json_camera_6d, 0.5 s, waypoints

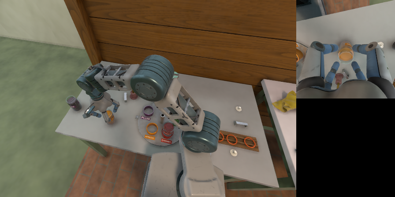R -227 79 734, 0 57 82, -37 -76 53, 64, tips 0 -42 157, 40 0 157, 0 41 157, -42 0 157. Base. Camera 755, 0 -57 -82
{"arm": {"position": [-0.227, 0.079, 0.734], "rotation": [-0.930, 0.303, -0.208, -0.368, -0.764, 0.531], "gripper": 0.064, "thumb": [0.000, -0.042, 0.157], "index": [0.040, 0.000, 0.157], "middle": [0.000, 0.041, 0.157], "ring": [-0.042, 0.000, 0.157]}, "base": [0.000, 0.000, 0.000]}

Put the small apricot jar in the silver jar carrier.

{"arm": {"position": [-0.227, 0.086, 0.745], "rotation": [-0.930, 0.302, -0.210, -0.368, -0.765, 0.529], "gripper": 0.049, "thumb": [0.000, -0.035, 0.157], "index": [0.037, 0.000, 0.157], "middle": [0.000, 0.034, 0.157], "ring": [-0.033, 0.000, 0.157]}, "base": [0.000, 0.000, 0.000]}
